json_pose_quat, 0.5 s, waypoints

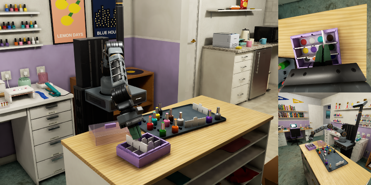R 659 -297 105, 50 3 -87, 4 -100 -1, 2. Base. Camera 1461 -971 622, -72 62 -30, 65 76 0
{"arm": {"position": [0.659, -0.297, 0.105], "rotation": [0.008, -0.966, -0.018, -0.258], "gripper": 0.002}, "base": [0.000, 0.000, 0.000]}

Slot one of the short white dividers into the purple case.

{"arm": {"position": [0.659, -0.297, 0.091], "rotation": [0.003, -0.966, -0.015, -0.258], "gripper": 0.000}}
